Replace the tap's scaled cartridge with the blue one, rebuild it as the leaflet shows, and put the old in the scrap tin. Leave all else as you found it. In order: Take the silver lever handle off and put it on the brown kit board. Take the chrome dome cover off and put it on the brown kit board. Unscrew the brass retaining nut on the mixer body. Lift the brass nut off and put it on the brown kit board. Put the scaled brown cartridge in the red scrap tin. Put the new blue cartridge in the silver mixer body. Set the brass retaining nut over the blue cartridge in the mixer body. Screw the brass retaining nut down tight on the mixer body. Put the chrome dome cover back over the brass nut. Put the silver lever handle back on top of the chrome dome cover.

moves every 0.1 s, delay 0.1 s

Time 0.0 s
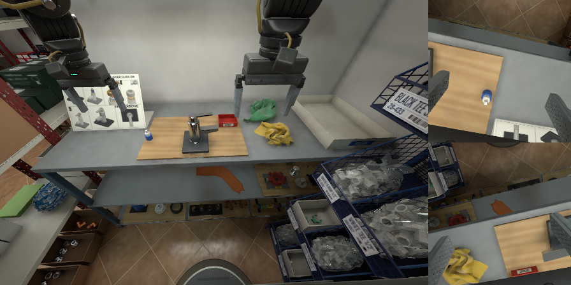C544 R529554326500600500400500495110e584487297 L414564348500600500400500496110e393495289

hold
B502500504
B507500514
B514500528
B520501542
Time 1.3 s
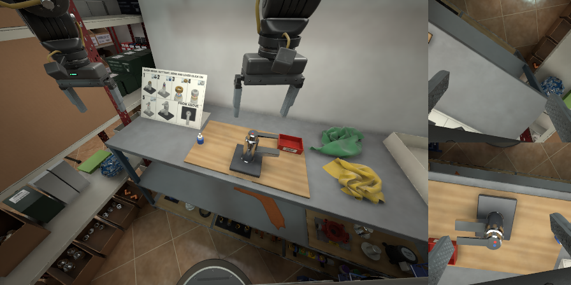C544 R529554326500600500400500495110e586487293 L413564347500600500400500496110e394495289

B525502551
B519501538
L503498498 B513501525
R503499498 B506500511
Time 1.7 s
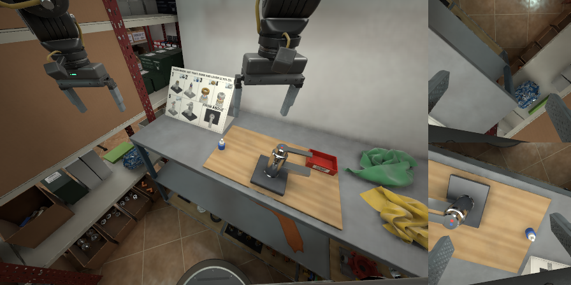C544 R529554326500600500400500495110e585487295 L413564347500600500400500496110e394495288

R503499498 L503499499
hold
hold
hold
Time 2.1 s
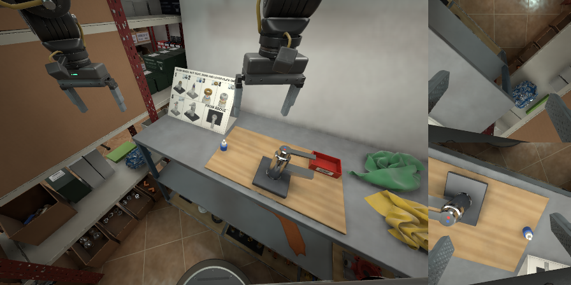C544 R529553327500600500400500495110e584487297 L413564348500600500400500496110e392495289

hold
R508501502500494500460e506497495
R518503504500488500460e512494488
R531509506500481500460e520492482
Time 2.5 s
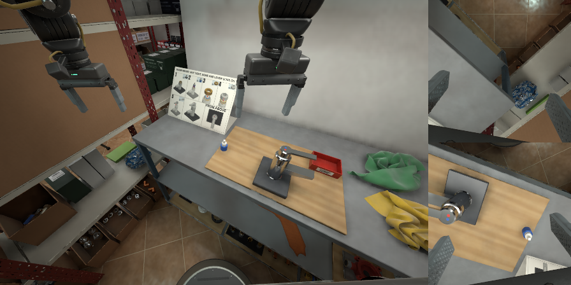C544 R531554327500600500400500490105e585486296 L413564347500600500400500496110e393495289

R540516509500475500464e524493480
R544523510500472500500e529500487
R543528510500472500500e530509496
R539534510500472500500
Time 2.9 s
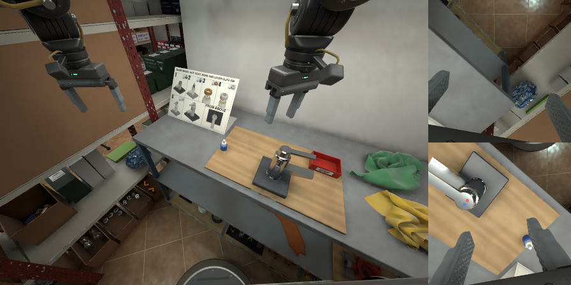C544 R546561331500600500410500457062e594484290 L413564348500600500400500496110e393495289

R534537509500472500500
R526535506500472500500
R517532503500473500500
R509525502501477500500
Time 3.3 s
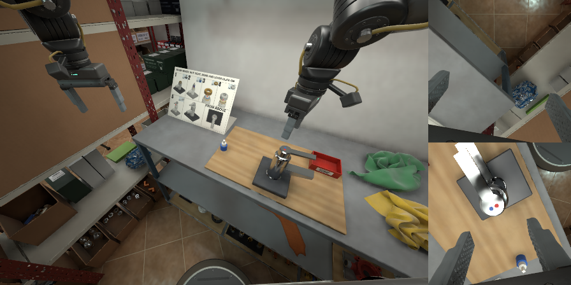C544 R559576334500600499433499426062e605492292 L413564347500600500400500496110e392495289

R504518501501483499500
R501509500500491499500
hold
hold
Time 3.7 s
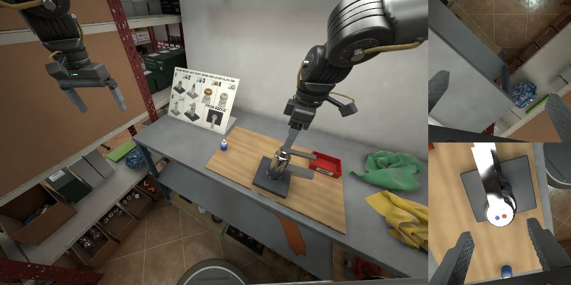C544 R561582334500600500450500414062e607495295 L413564347500600500400500496110e393495289

hold
hold
R501508499
R502517497500500501500
R503524497
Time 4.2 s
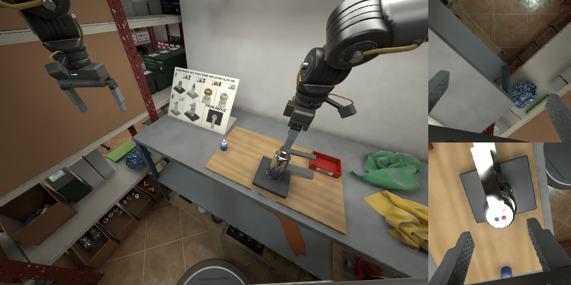C544 R561584334500600500450500414062e607496296 L413564348500600500400500496110e393495289

R503526498
R502525499e506518512
R500521499e506520512
R500515499e505516509
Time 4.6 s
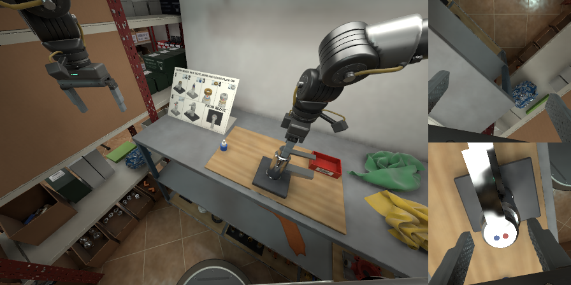C544 R562595333500600500450499414062e611504301 L413564347500600500400500496110e393495289

R500508500
R500503500
hold
hold
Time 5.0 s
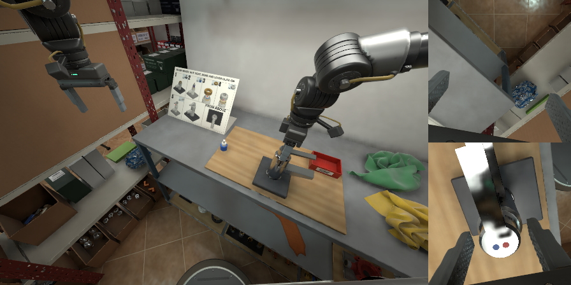C544 R562597333500600500449500414062e611506302 L413564347500600500400500496110e393495289

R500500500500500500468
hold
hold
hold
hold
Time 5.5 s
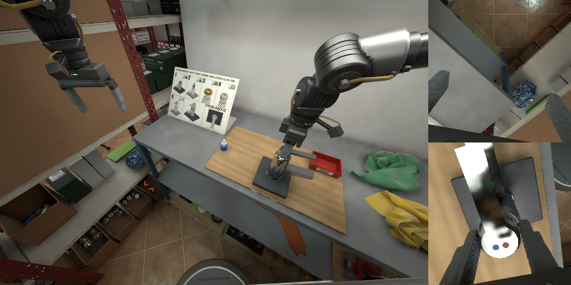C544 R562597333500600500450500414041e611506302 L413564347500600500400500496110e393495289

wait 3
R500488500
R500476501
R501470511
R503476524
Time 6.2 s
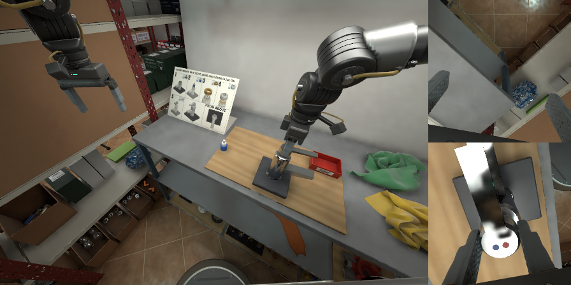C544 R562593333499600499449499414041e611504300 L413564347500600500400500496110e393495289

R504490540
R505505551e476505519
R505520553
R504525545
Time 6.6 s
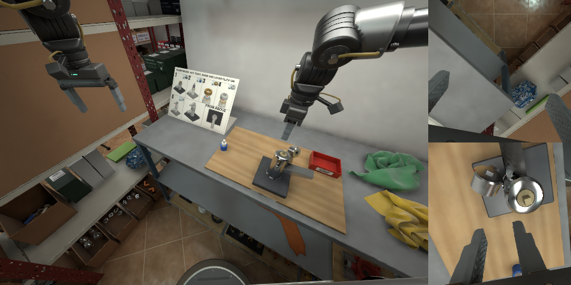C544 R563588347499600499449499414030e605503304 L413564348500600500400500496110e393495289

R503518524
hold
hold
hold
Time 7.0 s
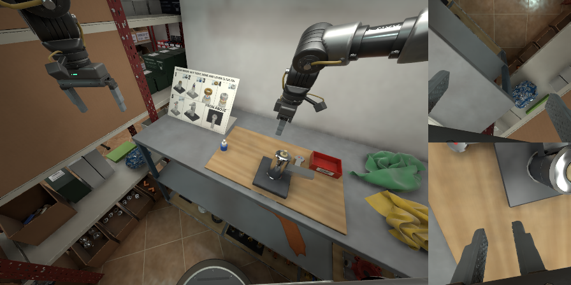C544 R564595359500600499450499414030e600508310 L413564347500600500400500496110e393495289

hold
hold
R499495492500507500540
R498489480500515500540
